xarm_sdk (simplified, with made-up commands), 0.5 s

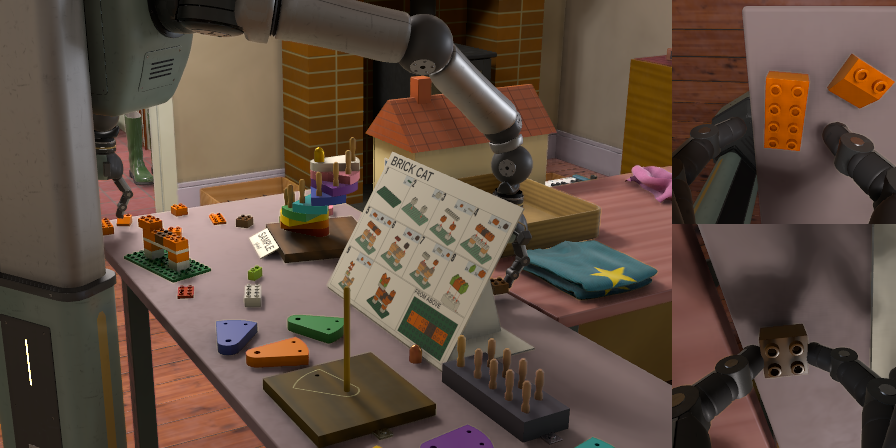R 489 -579 38, -5 5 -100, -77 64 7, 25, tips 0 -22 144, 23 85 142, 0 21 146, -23 84 142. L 422 375 45, -6 3 -100, 80 -60 -7, 54, tips 0 37 145, 23 -99 132, 0 -35 146, -23 -102 129. Base. Camera -1201 -1186 757, 82 47 -32, 50 -87 -1
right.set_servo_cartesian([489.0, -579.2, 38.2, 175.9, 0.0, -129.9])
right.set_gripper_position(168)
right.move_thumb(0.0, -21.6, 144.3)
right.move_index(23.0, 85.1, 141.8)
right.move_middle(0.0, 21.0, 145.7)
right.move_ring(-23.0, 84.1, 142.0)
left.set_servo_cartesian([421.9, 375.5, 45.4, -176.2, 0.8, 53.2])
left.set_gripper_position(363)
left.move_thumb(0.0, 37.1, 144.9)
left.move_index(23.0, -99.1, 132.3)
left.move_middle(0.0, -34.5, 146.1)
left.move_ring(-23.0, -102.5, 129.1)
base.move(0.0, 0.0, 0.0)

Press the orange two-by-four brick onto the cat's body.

right.set_servo_cartesian([495.7, -583.5, 134.0, 175.7, -0.4, -127.8])
right.set_gripper_position(69)
right.move_thumb(0.0, 2.5, 133.8)
right.move_index(23.0, 79.5, 144.6)
right.move_middle(0.0, -16.0, 126.8)
right.move_ring(-23.0, 78.1, 145.0)
left.set_servo_cartesian([421.8, 375.5, 45.5, -176.2, 0.8, 53.2])
left.set_gripper_position(367)
left.move_thumb(0.0, 37.0, 145.0)
left.move_index(23.0, -102.9, 128.5)
left.move_middle(0.0, -35.0, 145.9)
left.move_ring(-23.0, -102.6, 129.0)
base.move(0.0, 0.1, 0.0)
